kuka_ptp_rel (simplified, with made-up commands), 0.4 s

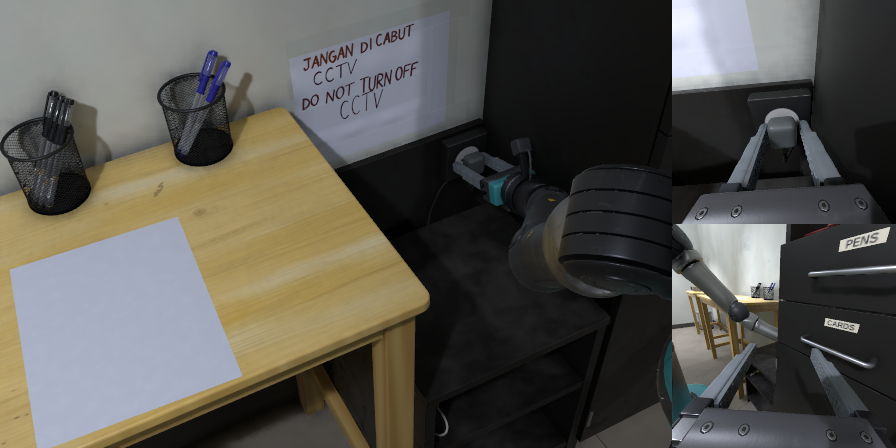R joints 23 36 -12 81 -56 88 -79, 403 -120 306, -2 100 -7, 100 1 -4, 80. L joints 33 15 -21 36 -65 -42 -72, 588 410 92, 69 67 -28, 70 -72 1, 44. Torso joints 11. Camera -511 228 994, 67 28 -69, 33 -94 -6

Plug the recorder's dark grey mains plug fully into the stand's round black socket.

R: PTP_REL {A1 0.03, A2 -0.01, A3 -0.02, A4 -0.05, A5 -0.01, A6 0.01, A7 -0.01}
L: PTP_REL {A1 -2.64, A2 0.24, A3 1.41, A4 5.52, A5 2.91, A6 -1.41, A7 -4.57}
L: GRIP(44.1)
